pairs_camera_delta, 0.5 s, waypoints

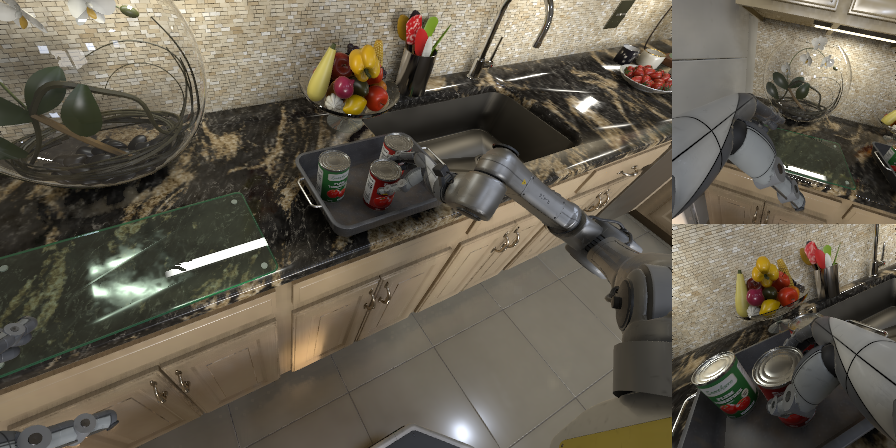R 116 -113 796, -83 15 54, 22 -79 57, 68, tips 12 10 134, 25 93 135, 7 94 135, -11 90 132. L -261 143 315, 24 -10 96, 80 59 -14, 104, tips 9 10 133, 25 -112 135, 6 -113 135, -11 -113 131. Camera 619, 11 -63 -77

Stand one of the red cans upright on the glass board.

R: position x=-5 y=-38 z=-66 rotation rx=+0.2 ry=+0.0 rz=+0.0 grip=-15 thumb thumb_x=+2 thumb_y=+38 thumb_z=-7 index index_x=-1 index_y=-24 index_z=-3 middle middle_x=+0 middle_y=-12 middle_z=-1 ring ring_x=+0 ring_y=-5 ring_z=+0 | L: position x=+0 y=+0 z=+0 rotation rx=+0.1 ry=+0.0 rz=+0.0
